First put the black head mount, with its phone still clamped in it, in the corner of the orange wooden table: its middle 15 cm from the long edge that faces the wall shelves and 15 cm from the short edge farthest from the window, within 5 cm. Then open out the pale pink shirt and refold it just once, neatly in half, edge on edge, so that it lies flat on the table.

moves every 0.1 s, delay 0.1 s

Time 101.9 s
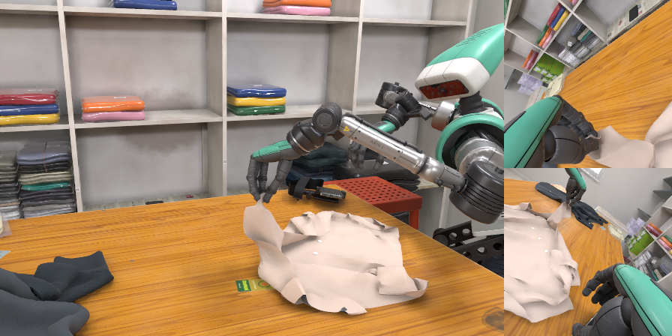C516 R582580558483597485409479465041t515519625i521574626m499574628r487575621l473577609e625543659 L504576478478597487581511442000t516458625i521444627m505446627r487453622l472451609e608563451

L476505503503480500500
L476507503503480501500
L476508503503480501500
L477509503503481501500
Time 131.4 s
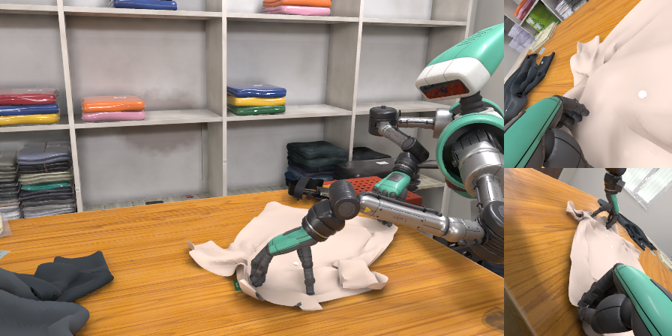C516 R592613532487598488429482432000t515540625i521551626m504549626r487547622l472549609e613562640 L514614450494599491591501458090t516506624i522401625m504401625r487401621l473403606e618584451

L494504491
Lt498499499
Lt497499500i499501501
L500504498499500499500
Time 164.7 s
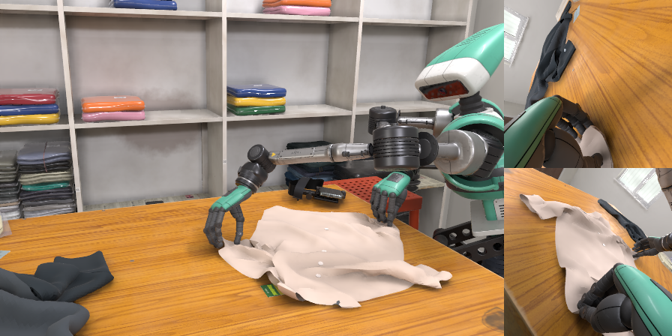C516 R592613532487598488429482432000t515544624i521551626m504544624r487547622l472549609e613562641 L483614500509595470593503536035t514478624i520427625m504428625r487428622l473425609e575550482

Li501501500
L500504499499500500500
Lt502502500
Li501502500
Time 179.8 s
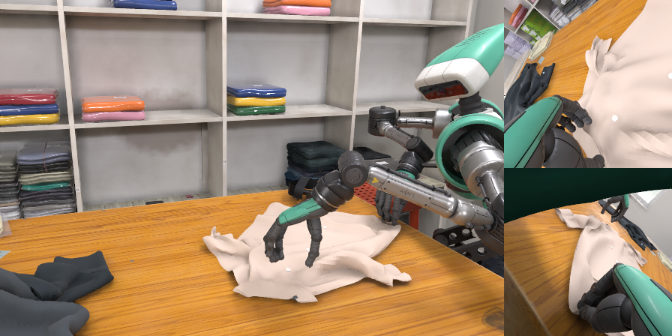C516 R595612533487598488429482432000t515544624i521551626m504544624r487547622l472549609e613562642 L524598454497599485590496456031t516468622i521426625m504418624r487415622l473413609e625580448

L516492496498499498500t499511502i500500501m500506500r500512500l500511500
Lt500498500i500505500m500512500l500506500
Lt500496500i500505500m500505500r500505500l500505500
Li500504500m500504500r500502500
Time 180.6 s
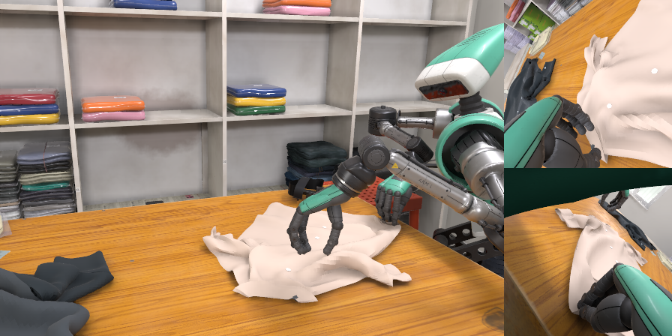C516 R595612533487598488429482432000t515544624i521551626m504544624r487547622l472549609e613562642 L531594452499598482590493458012t516461620i521437623m504431624r487427622l473425609e627581448

L531494497499499498500i500491502
L541493496498499496500
L544492496498499495500
L545492496498499495500
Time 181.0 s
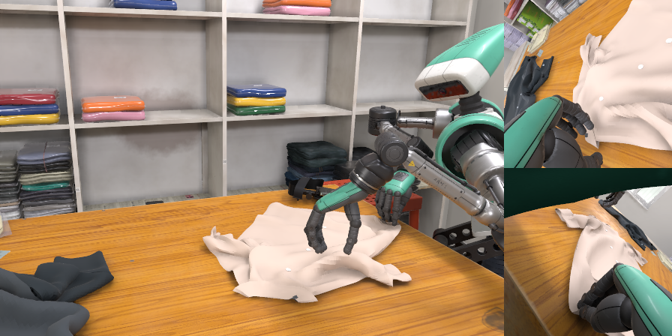C516 R595612533487598488429482432000t515544624i521551626m504544624r487547622l472549609e613562642 L544592451503598479590489459035t515478624i521428625m504428625r487427622l473425609e635586449

L542493496499500496500e523507503
L535495496499500496500e519505503
L525496497
L512497499
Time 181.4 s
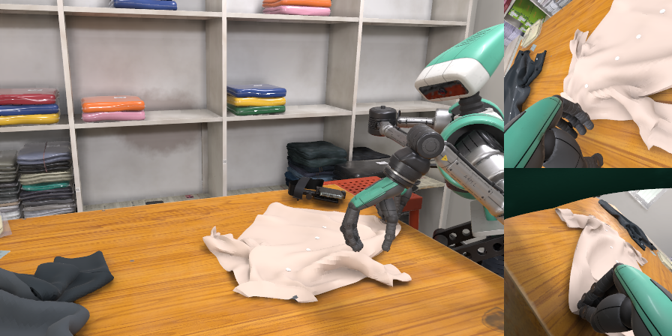C516 R595612533487598488429482432000t515544624i521551626m504544624r487547622l472549609e613562641 L559590448507597477590484460036t515479624i521428625m504428625r487427622l473425609e642589450

L504500500
L500500500500500499500
L500500500
Le503495498
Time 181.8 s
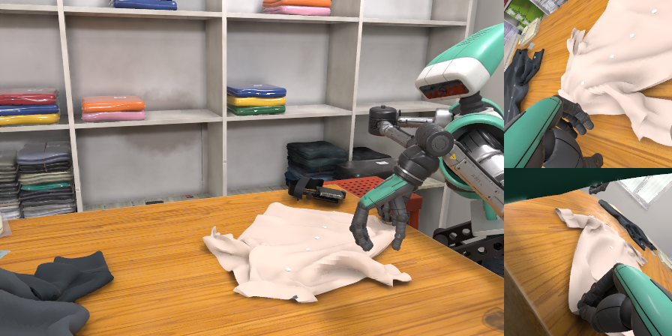C516 R595612533487598488429482432000t515544624i521551626m504544624r487547622l472549609e613562641 L561589448508597477590483460036t515479624i521428625m504428625r487427622l473425609e643589450

Le510487496
Le515481495
Le516477495
Le518476496
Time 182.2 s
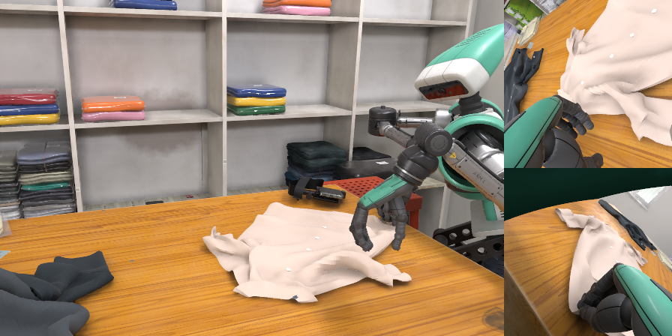C516 R595612533487598488429482432000t515544624i521551626m504544624r487547622l472549609e613562641 L561589448509597477590483460036t515479624i521428625m504428625r487427622l473425609e648582448

Re500498500 Le516474497
Le516474498
L500500500e515474499
Le514472500
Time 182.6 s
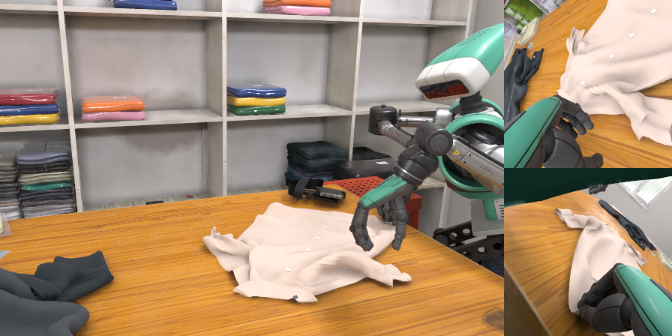C516 R596612533487598488429482432000t515544624i521551626m504544624r487547622l472549609e613562641 L561590448509597477590483460036t515479624i521428625m504428625r487427622l473425609e652574447

L500498499e512472500
Le506483500
hold
hold
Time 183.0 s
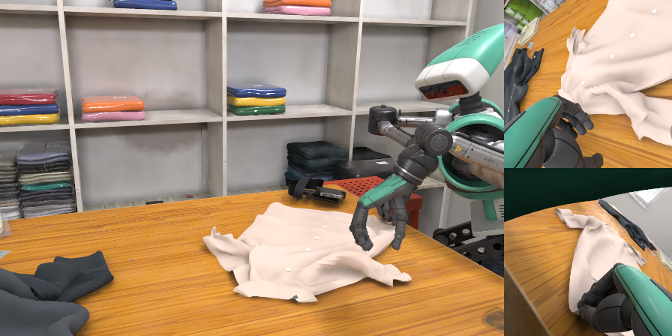C516 R596612533487598488429482432000t515544624i521551626m504544624r487547622l472549609e613561641 L561589448509597478590483460036t515479624i521428625m504428625r487427622l473425609e656564447

hold
hold
hold
L504502503501505501500e501510501
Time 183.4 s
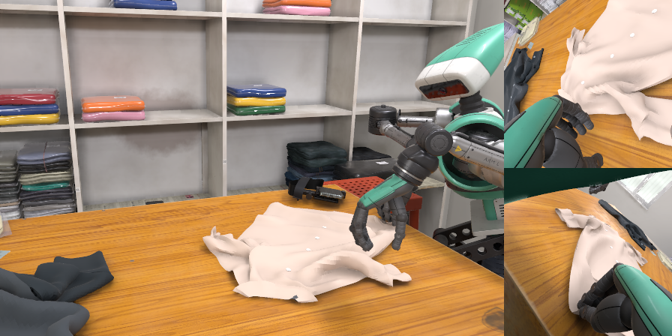C516 R595612533487598488429482432000t515544624i521551626m504544624r487547622l472549609e613561641 L561589448509597478590483460036t515479624i521428625m504428625r487427622l473425609e656564447

L507506506502511502500e504521503
L510508508503515502500e504527504
L511509508504517502500e503530505
L512509508504518502500e500529505
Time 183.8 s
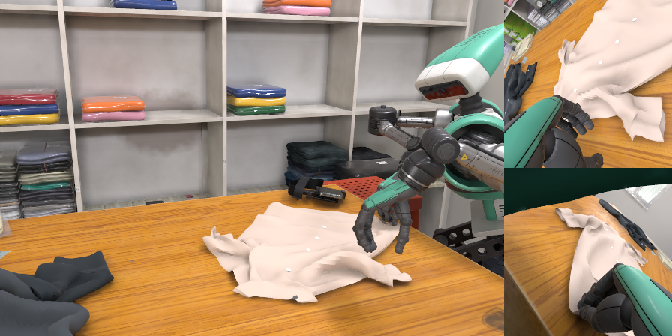C516 R595612533487598488429482432000t515544624i521551626m504544624r487547622l472549609e613562641 L564592451502598480581487443036t515479624i521428625m504428625r487427622l473425609e658574448

L512510508504518502500e500527506
L511509509504518502500
L512510509505518502500
L511509508505518503500
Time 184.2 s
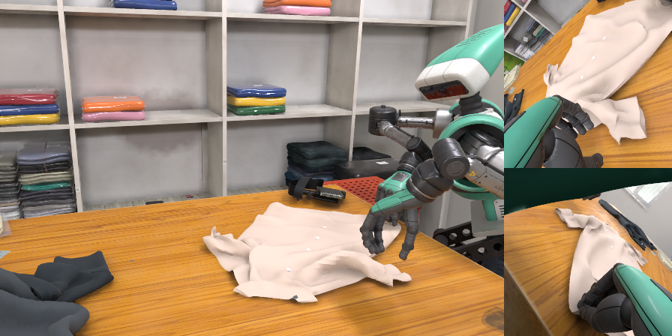C516 R595612533487598488429482432000t515544624i521551626m504544624r487547622l472549609e613562641 L569596455494599486564493424036t515479624i521428625m504428625r487427622l473425609e659582451

L512509508504518502500
L512509508504517502500
L511509508504517502500
L510510508504518502500e504502502
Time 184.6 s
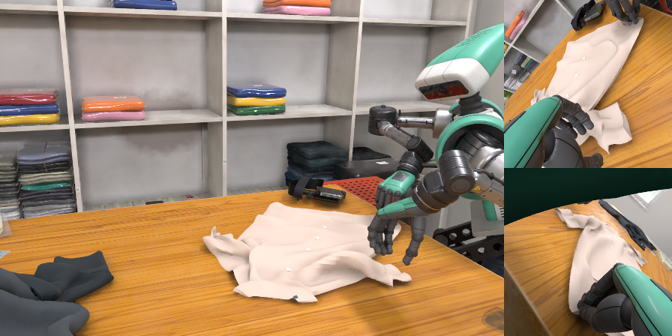C516 R595612533487598488429482432000t515544624i521551626m504544624r487547622l472549609e613562641 L573600458489599493546499411036t515479624i521428625m504428625r487427622l473425609e660585452

L509511507504517502500e504499501
L508515506504513501500e505501502
L507519504502509501500
L504522503
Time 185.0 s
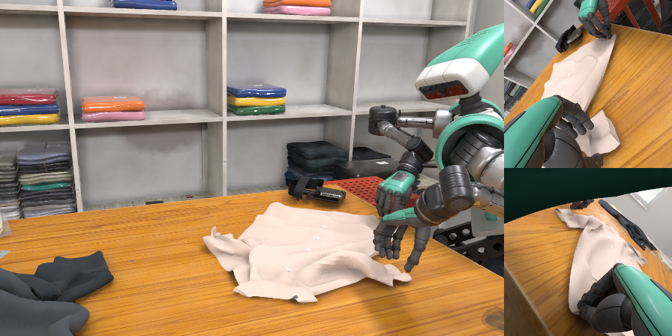C516 R595612533487598488429482432000t515544624i521551626m504544624r487547622l472549609e613562641 L576605461486599501527505404036t515479624i521428625m504428625r487427622l473425609e661586453

L502523501
L500519500
L500513500
L500507500
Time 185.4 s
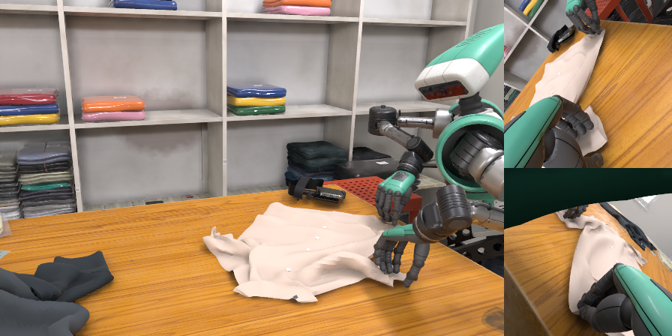C516 R595612533487598488429482432000t515544624i521551626m504544624r487547622l472549609e613562641 L577614461485599501524505403036t515479624i521428625m504428625r487427622l473425609e663589455

hold
hold
hold
Lt501495500i500504500m500504500r500505500l500505500
hold
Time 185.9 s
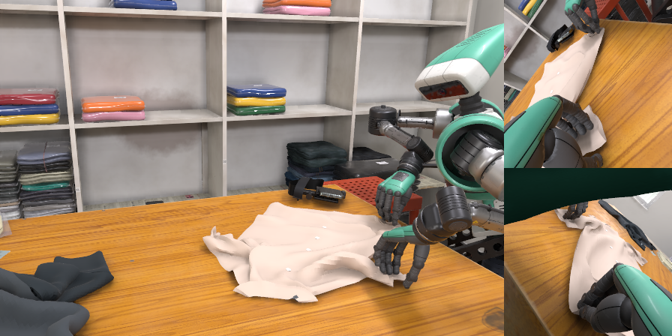C516 R596612533487598488429482432000t515544624i521551626m504544624r487547622l472549609e613562641 L577614461485599501524505403036t514479624i521428625m504428625r487428622l473425609e663589455

Lm500504500r500505500l500505500
Lt501495500i500504500m500504500r500505500l500505500
Lt501494500i501504500m500504500r500505500l500505500
Lm500504500r500505500l500505500
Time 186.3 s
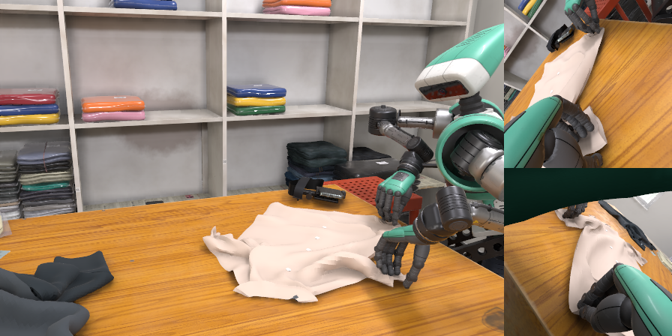C516 R596612533487598488429482432000t515544624i521551626m504544624r487547622l472549609e613562641 L577614461485599501524505403030t514478625i521432625m504434625r487436622l473433609e663589455

Lt501493499i500504500m500504500r500505500l500505500
Lt501493499i500504500m500504500r500505500l500505500
Lt501493500i500504500m500504500r500505500l500505500
Li500504500m500504500r500506500l500505500
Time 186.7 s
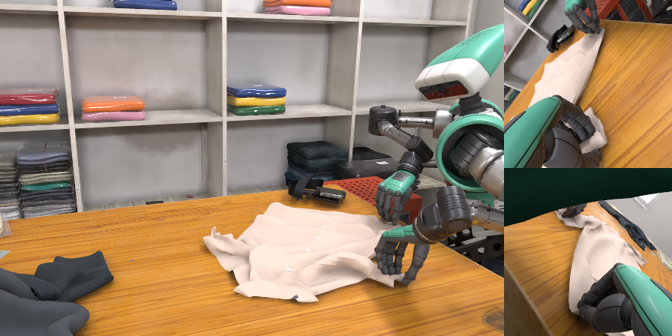C516 R595612533487598488429482432000t515544624i521551626m504544624r487547622l472549609e613562641 L577614462485599501524505403019t515471624i521436625m504439625r487442622l473439609e663589455

Lt500496500i500499500m500504500r500506500l500505500
Lt500494500m500504500r500506500l500505500
Lt500494500m500505500r500506500l500505500
Lt500494500m500505500r500506500l500505500
